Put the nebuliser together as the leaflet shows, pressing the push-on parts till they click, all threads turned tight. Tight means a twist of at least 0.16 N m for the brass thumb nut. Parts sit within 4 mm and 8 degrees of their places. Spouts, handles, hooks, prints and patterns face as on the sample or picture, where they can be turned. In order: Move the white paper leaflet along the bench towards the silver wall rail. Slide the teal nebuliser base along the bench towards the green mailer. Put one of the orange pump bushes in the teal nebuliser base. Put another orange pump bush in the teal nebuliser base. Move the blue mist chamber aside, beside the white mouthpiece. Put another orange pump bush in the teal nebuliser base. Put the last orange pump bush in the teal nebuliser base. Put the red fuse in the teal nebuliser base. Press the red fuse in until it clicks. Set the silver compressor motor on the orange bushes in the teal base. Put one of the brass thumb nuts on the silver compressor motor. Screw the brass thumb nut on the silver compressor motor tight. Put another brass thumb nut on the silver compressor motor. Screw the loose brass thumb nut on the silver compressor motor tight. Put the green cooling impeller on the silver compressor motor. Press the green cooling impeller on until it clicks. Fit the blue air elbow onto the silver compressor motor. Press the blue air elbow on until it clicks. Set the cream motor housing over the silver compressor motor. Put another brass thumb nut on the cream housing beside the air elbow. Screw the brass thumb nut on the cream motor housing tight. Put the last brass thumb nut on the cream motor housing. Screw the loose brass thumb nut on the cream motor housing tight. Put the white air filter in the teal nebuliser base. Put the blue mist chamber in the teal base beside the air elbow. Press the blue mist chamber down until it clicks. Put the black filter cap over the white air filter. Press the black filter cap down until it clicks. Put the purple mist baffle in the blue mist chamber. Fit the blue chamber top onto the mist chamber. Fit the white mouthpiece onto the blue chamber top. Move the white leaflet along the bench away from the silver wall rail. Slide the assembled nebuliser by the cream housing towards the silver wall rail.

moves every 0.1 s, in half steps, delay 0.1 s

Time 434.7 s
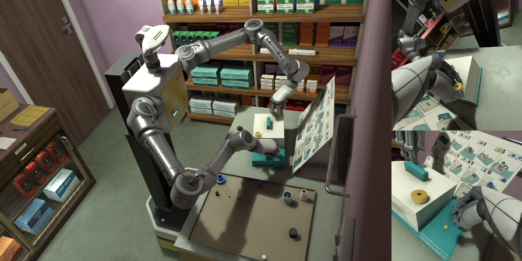C541 R539781513506596529599491506000t518546633i526560636m506556631r489544570e453728429 L560764566501600499592500538017t516466634i525434634m506432635r489457565e545691648

L496498495502620499500t501488497m500505498r500499497
L496498495502618499500t501489497i500502500m500504499e515510409
L496498495502586499500t500495499i500501500m500502499r500500499
Lt500499500i500499500m499500500r500500502
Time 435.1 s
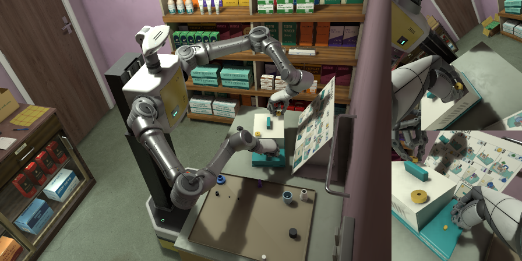C541 R539781513506596529599492506000t518546633i526560636m506556631r489544570e453728429 L561764566500600499594500467017t516467634i525434634m506433635r489455562e549694630

Lt500501500m500499500
Li500499500
Lt500500499i500499500m500498500
Lt500501500i500498500m500497500
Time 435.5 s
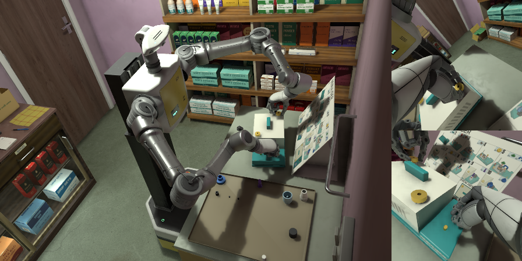C541 R539781513507596529599491506000t518546633i526560636m506556632r489544570e453728429 L560763565500600499587500451021t515469634i525433635m506432635r489455564e549694627

L497500499502498499500i500497500
L497500499500466500500t500501500
L500500500500422500500i500499500e495498543
L501498504500392500500i500501500
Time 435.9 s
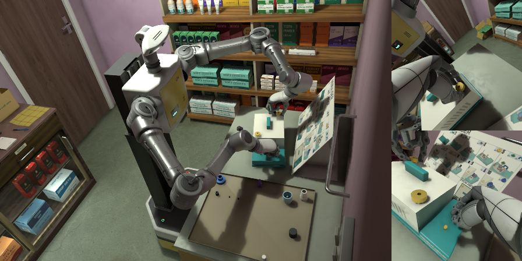C541 R539781513507595529599491506000t518546633i526560636m506556632r489544570e453728429 L560764565500600500594500465025t515471634i525430635m506429635r489455564e549694627

L501498504501382502500i500501500m500499500r500501501e483488585
L499498503499380503500i500499500r500501503
L499498503498380501500e469480601
L499498503498380501500r500500504
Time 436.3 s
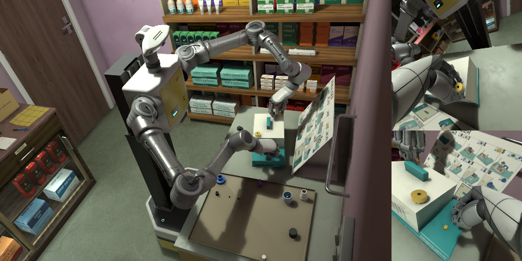C541 R539781513507595529599491506000t518546633i526560636m506556631r489544570e452728429 L560764565500600501589500545026t515471634i525430635m506428635r489456566e546692643

L501498502500382500500t500499500i500498501m501500500r500500505e460462587
L499500503498414501500t501496500i500502501m501504500
L498498501496460500500t501495500m501505500
Lt501495500i500505500m500505500
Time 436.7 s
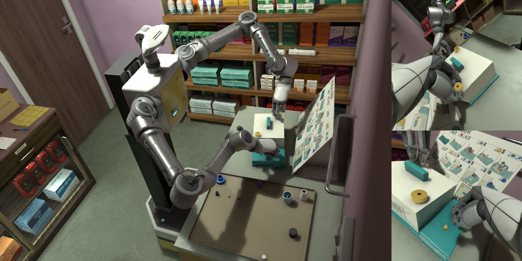C541 R539781513507596529599491506000t518546633i526560636m506556632r489544570e452728429 L560764566500600501541500591023t515469634i525430636m507430635r489457571e539685660

L499500498500502500500t500498499i500501499m500501499r500500499
L499500498500536500500t500494498i500502499m499502498r500500497
L499500498500580500500t501490497i500502499m499504498e530530442
L499500498500610500500t500490497i500503499m500505498r500500497
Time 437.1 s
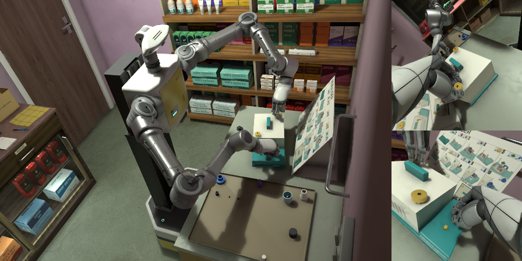C541 R539781513507596529599491506000t518546633i526560636m506556632r489544570e453728429 L560764566500600500554500584018t516466634i525433635m507431635r489456570e539686660

L498498494500620500500t500491497m500505498r500500497e539530398
L498498494500620500500t500490497i499504499m500506498r500500497
L496498495502620499500t500490497r500500497e528516391
L496498495502620499500t500489497r500499497
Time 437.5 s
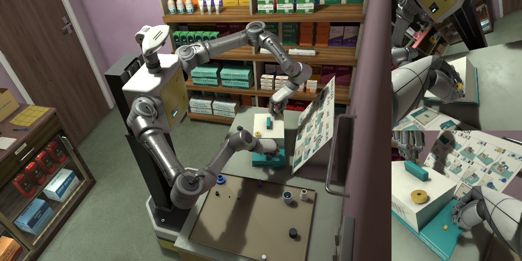C541 R539781513506596529599492506000t518546633i526560636m506556631r489544570e453728429 L560764566500600499598500518017t516466633i525434634m506432635r489456566e546692643

L495498493502620499500t500490498i500502500m500504499e514500405
L496498495502586499500t500495499i500501500m500502500r500500499e508494435
Lt500499500i500499500m500499500r500501502
L495498498502474499500t500500499
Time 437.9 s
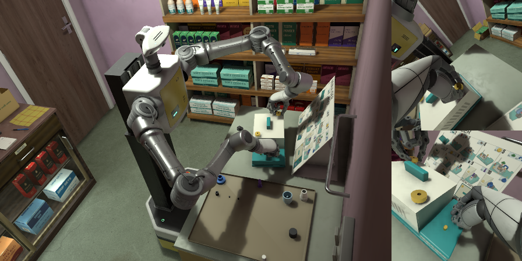C541 R539781513506596529599492506000t518546633i526560636m506556632r489544570e453728429 L561764566500600499589499455017t516467634i525434635m507432635r489456564e549693627

L495500498502422499500t500500499i500499500m500499500e495498538
L497498499501390502500t500500499i500499500m500498500
L499498503501382502500i500499500e484488583
L500498504498382501500t500499500
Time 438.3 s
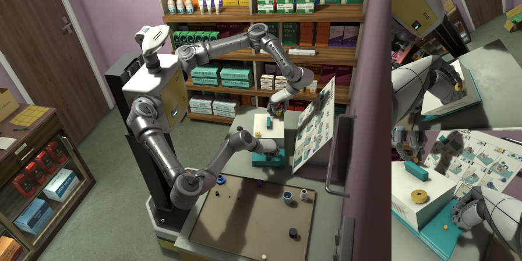C541 R539781513507595529599491506000t518546633i526560636m506556632r489544570e453728429 L560764565500600500600500505022t515470633i525433635m507430635r489457566e548692634

L499498503498382501500e469474599
L499498503498380501500t500498500
L499498503500382500500t500500501i500498501r500500505
L498498501498414501500t500498501i500502501m500503501r500500506e468466559
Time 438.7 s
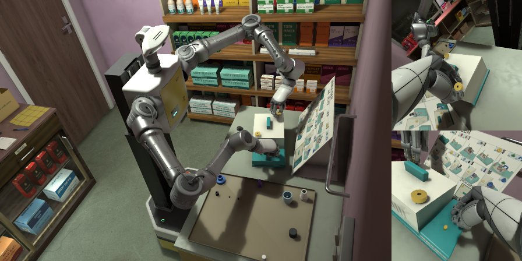C541 R539781513507596529599491506000t518546633i526560636m506556632r489544570e453728429 L560764566500600501564499577022t515469634i525432635m507430635r489457566e542687653

L497496499496460500500t501497501i500499501m500504501
L499498498497492499500t500498500i500501500m501500500
L499500498499504498500t500494498i500502499m500501498r500500499
L499500498500536500500t501489496i499506498m500504497r500500497
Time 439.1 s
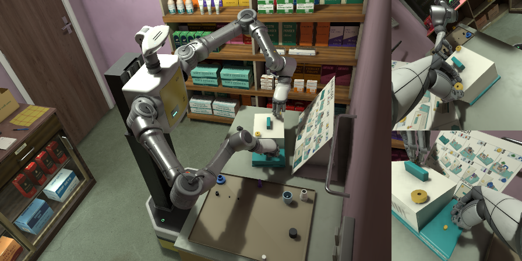C541 R539781513507596529599491506000t518546633i526560636m506556632r489544570e453728429 L560764566500600500540500592021t515468635i525432636m507431636r489457571e538682661

L499500498500580500500t501487496i499506498m499505498
L499500496500610500500t501489497m500505498r500500497e541540414
L498498494500618500500t500489497m500506498r500500497
L498498494500620500500t500489497r500500497e535528393
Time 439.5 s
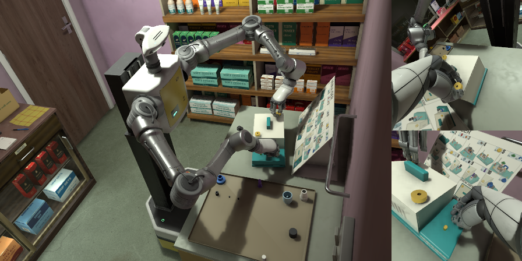C541 R539781513506596529599492506000t518546633i526560636m506556632r489544570e453728429 L560764566501600500583500556017t516466634i525433635m507431634r489457568e543688652

L496498495500620500500t500489497m500505499r500500497
L496498495502620499500t500488497r500499497e520510399
L495498493504620499500t500489497m500503499
L495498493504586499500t500495499i500501500m500501500r501500500
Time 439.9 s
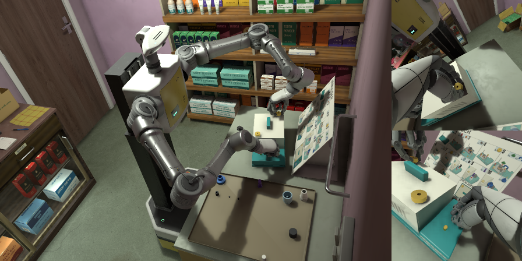C541 R539781513506596529599492506000t518546633i526560636m506556631r489544570e453728429 L560764566500600498599499487017t516467634i525434635m507432635r489456564e548692633

Lt500499500i500499500m500499500r500501502
Lt500501500
Li500499500m500499500
Li500499500m500498500
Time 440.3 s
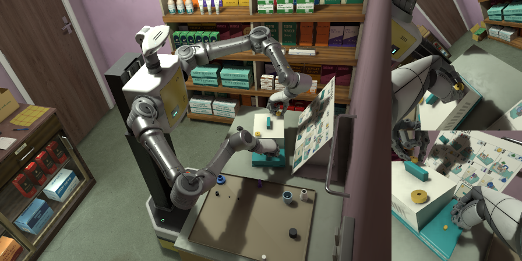C541 R539781513507596529599491506000t518546633i526560636m506556632r489544570e453728429 L560764565500600500587499452020t515469634i525433635m507432635r489457565e549692626

Lt500501500i500498500m500497500
L498498501500498500500i500497500m500498500
L498498501500466500500t500501499i500498500
L498500501500422500500t500500499e495494543
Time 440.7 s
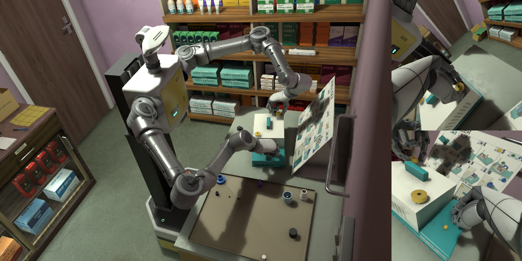C541 R539781513507595529599491506000t518546633i526560636m506556632r489544570e453728429 L560764565500600500588500452024t515470634i525431635m507429635r489457565e549692626

L499500503501392502500
L501498504499382503500
L501498502498380501500e476484596
L499498503498380501500
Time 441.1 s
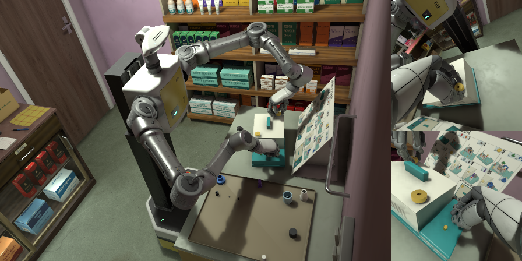C541 R539781513507595529599491506000t518546633i526560636m506556632r489544570e453728429 L560764565500600501599500515025t515471634i525430635m507429635r489457565e547691638

L499498503498380501500i500499500r500500502
L499500503498380501500t500501501r500500506e459464590
L498498501498414501500t500498501i500503501m500503501
Lt500497501m500504501
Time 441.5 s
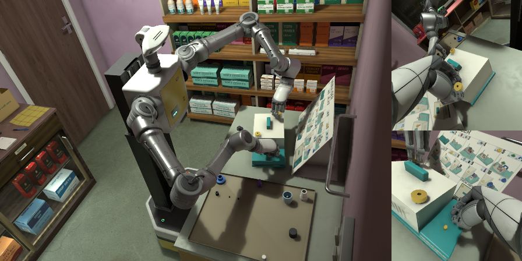C541 R539781513507596529599491506000t518546633i526560636m506556632r489544570e453728429 L560764566500600501548499588026t515471634i525429635m507429635r489457569e540685657

Lt501495500i500504500m500504500
L500500500497502499500t500497499i500501499m500501499
L500500500499534498500t500494498i500502499m499503498r500500498
L500500500500580500500t501490497i499504499m499505498r500500497e532532441
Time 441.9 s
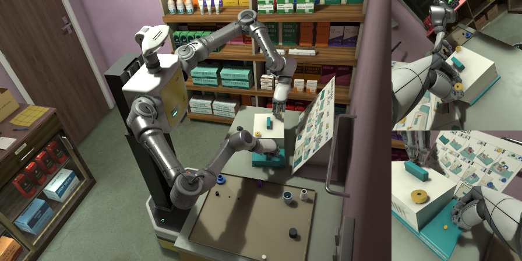C541 R539781513507596529599491506000t518546633i526560636m506556632r489544570e453728429 L560764566500600500542500591019t516468634i525433635m507431636r489457571e538683661

L499500496501610502500t501489497i499505498m499507497r500500497
L498498494500618500500t500490497i499505498r500500497e541532397
L498500494500620500500t500489497r500500497
L498498494502620499500t500489497i500504499r500500497e528520391
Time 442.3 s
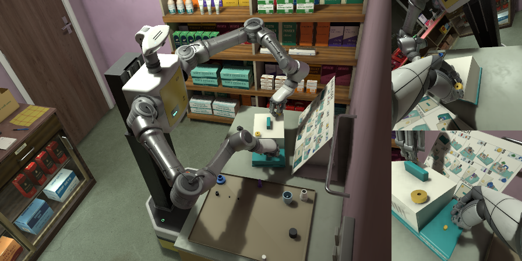C541 R539781513506596529599492506000t518546633i526560636m506556632r489544570e453728429 L560764566500600499588500548016t516466634i525435634m506432635r489457568e545689647

L496498495502620499500t500489497r500499497
L496498495502620499500t500490498i500503500m500505499e513506410
L496498495502584499500t500495499i500501500m500502500r500500499
Lt500499500i499499500m500499500r500501502
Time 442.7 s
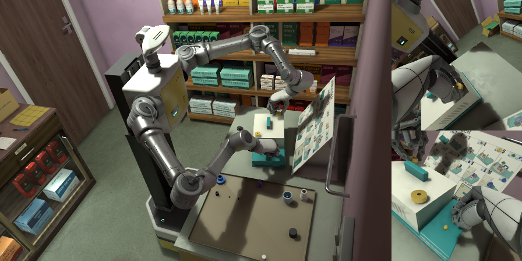C541 R539781513506596529599492506000t518546633i526560636m506556632r489544570e453728429 L561764566500600499594499467017t516467634i526435635m506433635r489456564e549692629

L494500496502474499500t500500499
L495500498502422499500t500500499i500499499m500499499
L498500501501392502500t500500499i500499500m500498500e490494566
L499498503501384502500t500501500i500499500m500497500
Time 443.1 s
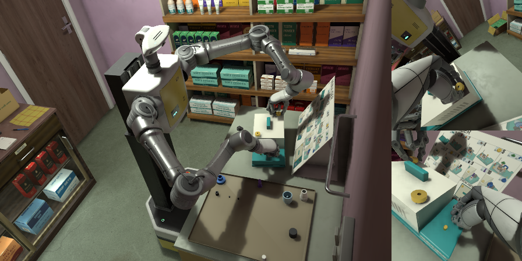C541 R539781513507595529599491506000t518546633i526560636m506556632r489544570e453728429 L560764565501600500599499484021t515470634i525433634m506432635r489457566e549693630

L501498502500380500500m500498500
L499498503500380500500t500499500e467476602
L499498503498380501500
L499498503497382499500t500500501i500498501m500499501r500500505
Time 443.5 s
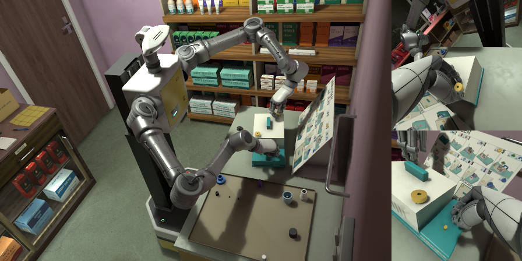C541 R539781513507596529599491506000t518546633i526560636m506556632r489544570e452728429 L560764565500600501578499562023t515470634i525432635m506429635r489457566e544689648

L498498501497414499500t500497501i500502501m500503501e467464561
Lt501496500
Lt500497500i500501500m500501500
L499500498498504501500t501492498i500503499m500503499r500500499
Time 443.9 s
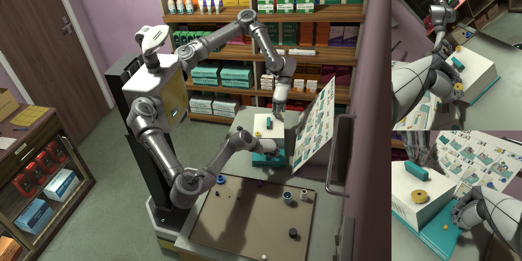C541 R539781513507596529599491506000t518546633i526560636m506556632r489544570e453728429 L560763566500600500540499592020t515468635i525433636m506431636r489457571e538682660

L500500500500536500500t501488497i500505498m500505498r500500497
L500500500500580500500t501486496i499507498m500506497
L499500496500608500500t501488496m500507497r500500497e541540414
L498500494500618500500t501488496r500500497
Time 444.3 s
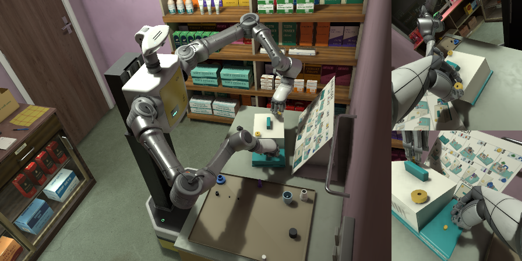C541 R539781513507596529599491506000t518546633i526560636m506556632r489544570e453728429 L560764566500600500569500572016t516466634i525434635m506432635r489457568e541686656

L498498494500620500500t501488496r500500497e536528391
L496500495502620499500t501487496m500505498r500499497
L496500495502620499500t501487497r500499497e521510396
L496498495502620499500t501488497i500504499m500504499
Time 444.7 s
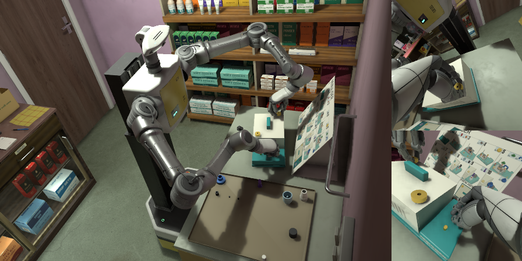C541 R539781513506596529599492506000t518546633i526560636m506556632r489544570e453728429 L560764566501600499600499498017t516467634i525435635m507433635r489456564e547692638

L496498495502586499500t500494499i500501500m500502500r500501500
Lt500499500i500499500m500499500r500501502
Lt500500499
Lt500500499i499499500m500499500
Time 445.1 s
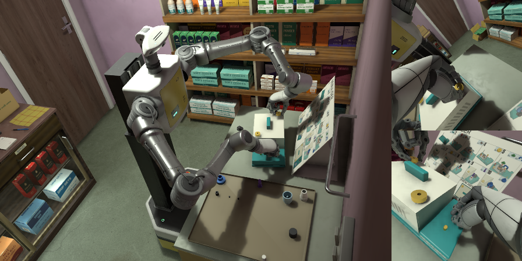C541 R539781513506596529599492506000t518546633i526560636m506556632r489544570e453728429 L560764566500600499588499452018t515468634i526435635m507433635r489457564e549693627

L497500497t500500499i500499500m500498500
Lt500501500i500498500m500497500
L497498499502498499500t500501500i500497500
L497498499502466499500t500501500i500497500
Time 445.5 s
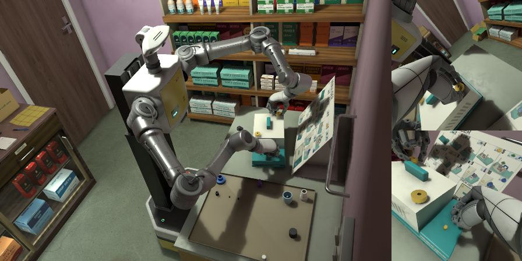C541 R539781513507596529599491506000t518546633i526560636m506556632r489544570e453728429 L560764565500600499588500452023t515470634i525433635m507430635r489457565e549693626

L500500500500422500500t500501500i500499500e496494540
L501500502498392501500
L501498504498382501500i500499500r500500501
L500498504501380502500t500499500i500498500m500499500r500500504e476490596
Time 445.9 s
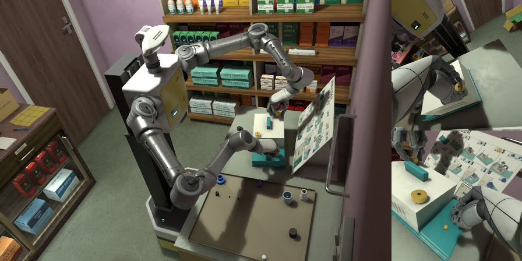C541 R539781513507595529599491506000t518546633i526560636m506556632r489544570e453728429 L560764565501600500600499504025t515471634i525431635m507429635r489457565e548692634

L500498504499380503500t500499500e469474599
L499500503498380501500i500498500r500500503
L501498502497382499500i501500500r500500503
L498498501498414501500t501497500i500504500m500503500e468466559
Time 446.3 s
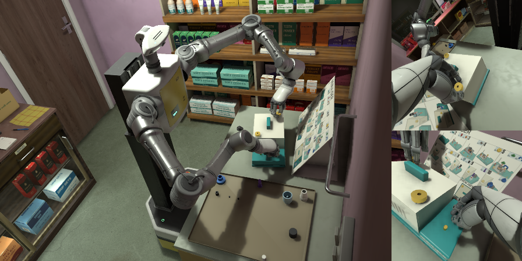C541 R539781513507596529599491506000t518546633i526560636m506556632r489544570e453728429 L560764566500600501564499577026t515471634i525428635m507428635r489457569e542687653

L497496499496460501500t501496500m500504500
Li500504500
L499500498499502498500t500497500m500499500
L500500500499536498500t500497499m500501499
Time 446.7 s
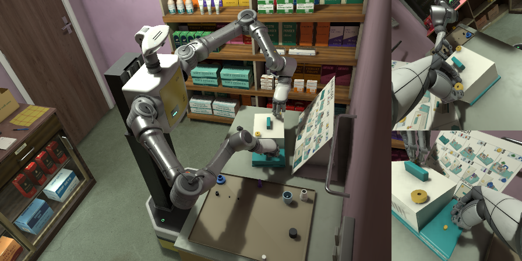C541 R539781513507596529599491506000t518546633i526560636m506556632r489544570e453728429 L560763565500600500540500592020t516468634i526433635m507431635r489457571e538682661

L500500500500580500500t500493498i499503499m500504499r500499497
L499502496500608500500t500490497i499505498m500507498r500500497e543546414
L498500494500618500500t500491497r500500497
L498500494500620500500t500490497i499505498r500500497e534522391
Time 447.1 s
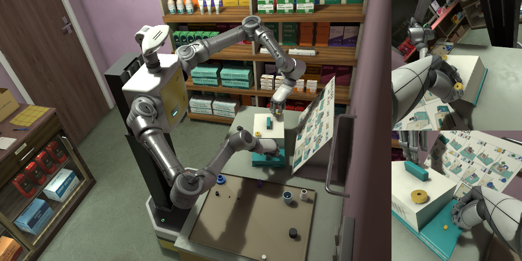C541 R539781513506596529599492506000t518546633i526560636m506556632r489544570e453728429 L560764566501600499582500557017t516466633i525434635m507432635r489456569e543688652

L496500495503620501500t500489497i499504499r500500497
L496498495502620499500t500489497r500500497
L496498495502618499500t500490498i500503500r500500497e514510412
L496500495502586499500t500495499i500501500m500501500r500499500
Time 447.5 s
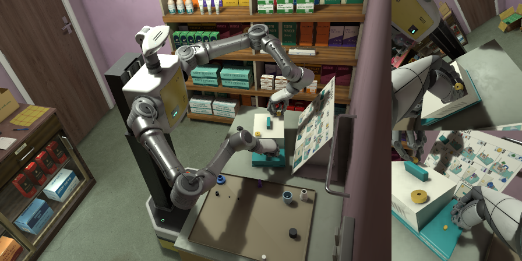C541 R539781513506596529599492506000t518546633i526560636m506556632r489544570e453728429 L560764566500600499599500488017t516467634i525435634m507433634r489456565e548693634

L494500496503536501500t500499500i500500499m500499500r500500502
L495500498502474499500t500500499i500499500
L495500498502422499500t500500499i500499500m500499500e495496538
L497500499500392500500t500500499i500499500m500499500
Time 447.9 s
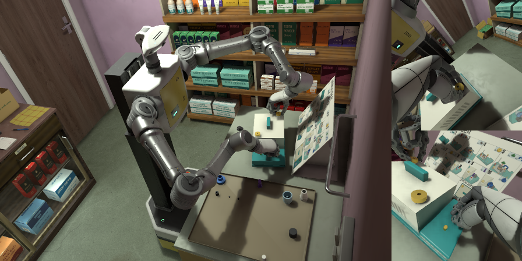C541 R539781513506595529599491506000t518546633i526560636m506556632r489544570e453728429 L560764565501600500594499466020t515469634i526434635m507432635r489456566e549693628

L498498501501384502500t500501500i499499500m500498500
L500498504499382503500t500499500i499499499e477486594
L500498504498380501500i500499500
L499498503498380501500
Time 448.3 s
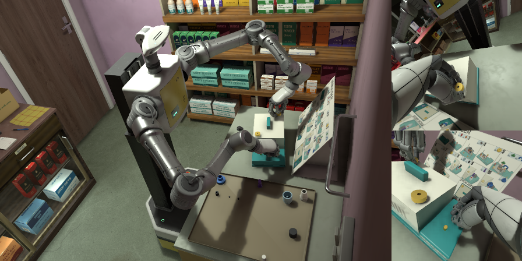C541 R539781513507595529599491506000t518546633i526560636m506556632r489544570e453728429 L560764565500600501589499545022t515470634i525433634m507430635r489456566e546691643

L498498501498382501500t500501501i501497501m500499501r500500505e460464587
L498498501498416501500i500501501m500503501
L497498499497462499500i500502501m500504501
Lt500495499i500502500m500502499r500500501
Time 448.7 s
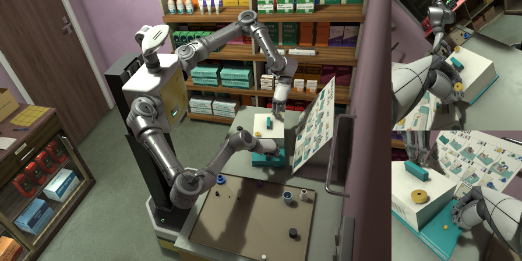C541 R539781513507596529599491506000t518546633i526560636m506556632r489544570e452728429 L560763566500600501541499591023t515470634i526431635m507430636r489457571e539683660

L500500500498504501500t501490498i499503499m499503498r500500497
L500500500500536500500t501486496i499504498m499505497
L500500500500578500500t501489497r500500497e532534441
L499498496500608500500t500490497i500505498m500507497r500500497
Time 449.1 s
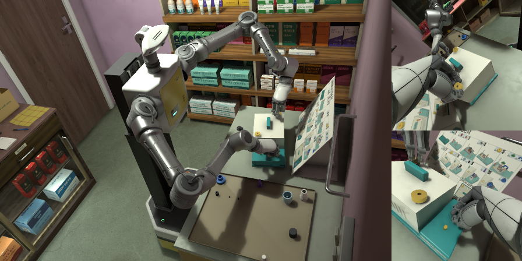C541 R539781513507596529599491506000t518546633i526560636m506556632r489544570e453728429 L560764566500600500554500584017t516465633i525433635m506431635r489456568e539685660

L498498494500618500500t500491498m500507498r500500497e541534397
L498498494500620500500t500491498m500506498r500500497
L496498495500620500500t500490497i499504499r500499497e528514391
L496498495502620499500t500489497r500499497
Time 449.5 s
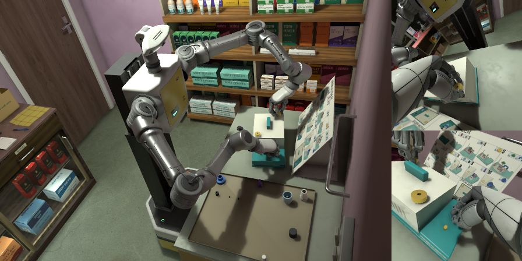C541 R539781513506596529599492506000t518546633i526560636m506556632r489544570e453728429 L560764566500600499596500529016t516466634i526434634m506433635r489456565e546691643

L495498493502620499500t500490497i499502500m501504499
L495498493504586499500t500495499i500501500m500501500r500501500e508504435
Lt500499500i500500499m500498500r500501502
L496500500t500500499i500501499
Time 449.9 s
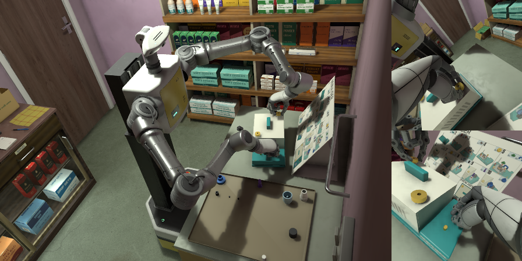C541 R539781513506595529599492506000t518546633i526560636m506556632r489544570e453728429 L560763565500600499588500453018t516468634i525433635m506433635r489456563e549693627

Lt500500499i500500499m500498500
Li500499500m500498500
L497498499500500500500t500501500i500498500m500497500
L497498499500498500500t500499500m500498500
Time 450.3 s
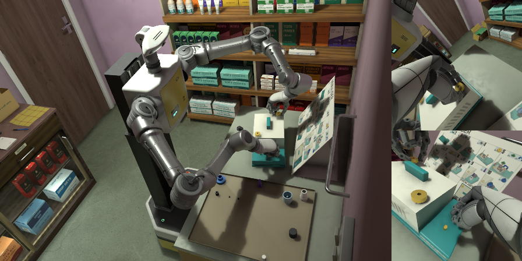C541 R539781513507596529599491506000t518546633i526560636m506556632r489544570e453728429 L560764565500600500588500452022t515470634i525433634m506431634r489456565e549693626

L500500500500466500500t500501500i500498500m500497500
L501500502500422500500
L501500504500392500500m500499500e490494570
L500498504500382500500i500498500m500499500r500500502
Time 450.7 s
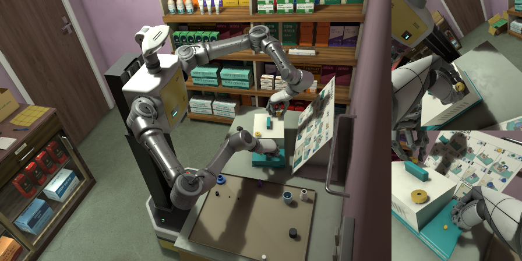C541 R539781513507595529599491506000t518546633i526560636m506556632r489544570e453728429 L560764565500600500599500485025t515471634i525431634m506428634r489456565e549693630

L501498502498382501500i500497501m500499501r500500504e477486594
L501498502498380501500i500497501r500500505
L500498504498382501500t500501501m501499501e463472597
L499498503498382501500m501500500r500500503
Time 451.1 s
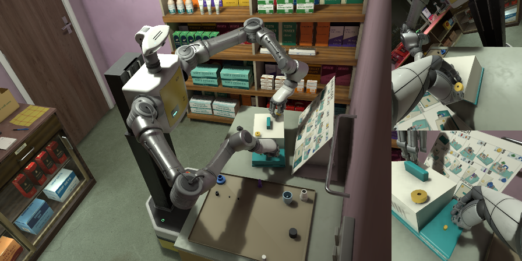C541 R539781513507596529599491506000t518546633i526560636m506556632r489544570e452728429 L560764565501600501578499563028t515471634i525428635m506427635r489457569e544690649

L498498501498414501500t500497500i500503500m501504500e468464559
L497498499496460501500t501494500i500506500m500505500
L499498498i500504500m500505500
Lt501496500i500504500m500506500
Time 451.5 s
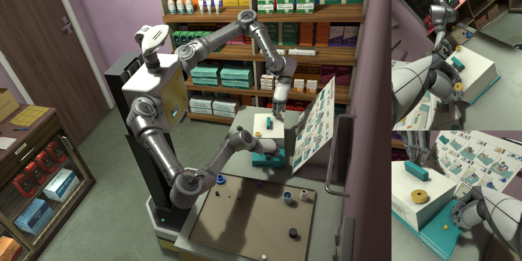C541 R539781513507596529599491506000t518546633i526560636m506556632r489544570e453728429 L560764566500600500540500592021t515468634i525432635m507430636r489457571e538683661

L498500501500502500500t500501500i500504501m500501500
L498500501500504500500t500501500i500504500
L500500500500524500500t501488497i499504499m499507497r500500499
L500500500500552500500t503471490i498511495m499515494r500500497
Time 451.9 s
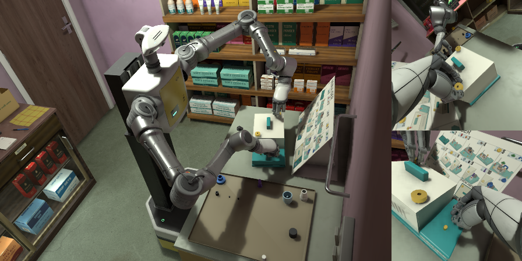C541 R539781513507596529599491506000t518546633i526560636m506556632r489544570e453728429 L560764566500600500541500591020t515468634i526434636m507431636r489457571e538683661

L499500498500572500500t505461482i497518492m499521490e528530445
L499500498500578500500t504463482i497519492r500500497
L499498496500580500500t505461480i497519491m499521489r500500497
L498498494500580500500t504462481i497518492r500500497e527518424
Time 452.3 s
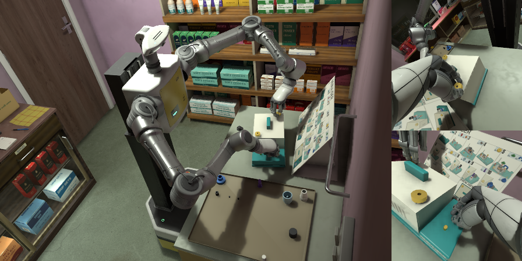C541 R539781513506596529599491506000t518546633i526560636m506556632r489544570e453728429 L560764566500600499580500561014t516464634i526435635m506432636r489456568e542689653

L497498493502582499500t504463481i497516493r500500497
L495498493502582499500t504464482i497515494r500499497
L494498496502582499500t503466483i496515494m502517491r500499497e518510423
L492498496502582499500t503467484m502515492r500499497
